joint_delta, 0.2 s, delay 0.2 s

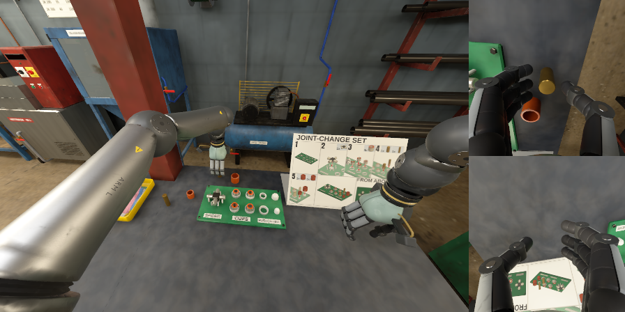R joints 142 63 -130 131 -82 21 69, 395 -326 131, 0 0 -100, 13 99 0, 42, tips 0 -30 145, 23 29 147, 0 29 146, -23 29 147. L joints 104 0 -137 42 -65 43 -44, 708 137 38, 0 0 -100, 100 -1 0, 41, tips 0 30 145, 23 -29 147, 0 -28 146, -23 -29 146. Torso joints 652. Base. Head 6 37. Camera 142 7 560, 79 8 -61, 10 -100 0

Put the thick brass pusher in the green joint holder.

R500500500500500500500501t500500500i500500500m500500500r500500500 L494500501499504495502499t500498500i500501500m500501500r500501500 B500500500
